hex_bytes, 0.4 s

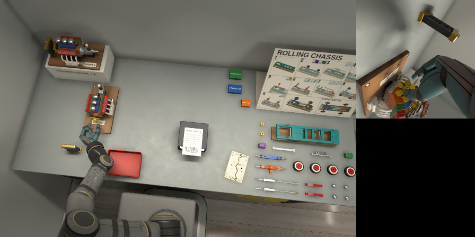R -358 1089 325, 13 34 93, -99 14 9, 16, tips 13 19 105, 13 59 106, 6 36 62. Base. Camera 1153, 0 95 31, 100 0 0

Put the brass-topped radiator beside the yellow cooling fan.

7F98007F8800800800C448027CB8078008408077FA806844800800800
